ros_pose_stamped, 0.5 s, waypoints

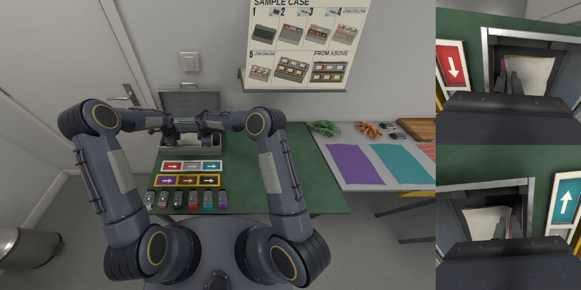R 562 61 39, 10 0 -100, -100 -1 -10, 12. L 562 244 40, 11 0 -99, 99 0 11, 12. Base. Head 0 52. Camera 49 1 705, 61 0 -79, 0 -100 0
right_pose: {position: {x: 0.5617, y: 0.0614, z: 0.0390}, orientation: {x: -0.710, y: 0.702, z: -0.034, w: 0.033}}
right_gripper: {position: 0.0121}
left_pose: {position: {x: 0.5620, y: 0.2440, z: 0.0399}, orientation: {x: 0.704, y: 0.708, z: 0.038, w: 0.037}}
left_gripper: {position: 0.0120}
base: {forward: 0.0000, left: 0.0000, turn_left: 0.000}
head: {pan: 0.001, tilt: 0.909}

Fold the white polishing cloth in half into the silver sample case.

right_pose: {position: {x: 0.5601, y: 0.0622, z: 0.0390}, orientation: {x: -0.710, y: 0.704, z: -0.011, w: 0.009}}
left_pose: {position: {x: 0.5593, y: 0.2435, z: 0.0395}, orientation: {x: 0.705, y: 0.709, z: 0.013, w: 0.012}}
base: {forward: 0.0000, left: 0.0001, turn_left: 0.000}
